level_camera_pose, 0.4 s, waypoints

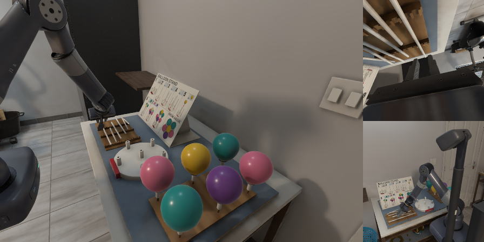R -401 422 819, -38 70 60, -84 -1 -54, 26. Base. Camera 1340, 2 45 90, 100 -5 0
R400606455462570560416499446026 B500500500

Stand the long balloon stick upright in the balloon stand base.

R394617464462570560416499446019
